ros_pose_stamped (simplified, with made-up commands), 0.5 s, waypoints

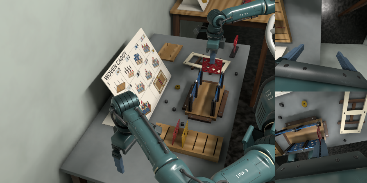R 428 -265 161, -1 0 -100, 21 -98 0, 2. L 418 399 215, 0 0 -100, 0 100 0, 110. Base. Camera 31 855 954, 46 -62 -63, -83 -55 -8
right_pose: {position: {x: 0.4277, y: -0.2650, z: 0.1609}, orientation: {x: -0.995, y: -0.103, z: 0.004, w: 0.000}}
right_gripper: {position: 0.0017}
left_pose: {position: {x: 0.4176, y: 0.3986, z: 0.2149}, orientation: {x: 0.000, y: -1.000, z: 0.000, w: 0.000}}
left_gripper: {position: 0.1100}
base: {forward: 0.0000, left: 0.0000, turn_left: 0.000}

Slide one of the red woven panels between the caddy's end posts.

right_pose: {position: {x: 0.4278, y: -0.2650, z: 0.1308}, orientation: {x: -0.995, y: -0.103, z: 0.004, w: 0.000}}
right_gripper: {position: 0.0000}
left_pose: {position: {x: 0.4175, y: 0.3984, z: 0.2150}, orientation: {x: 0.000, y: -1.000, z: 0.000, w: 0.000}}
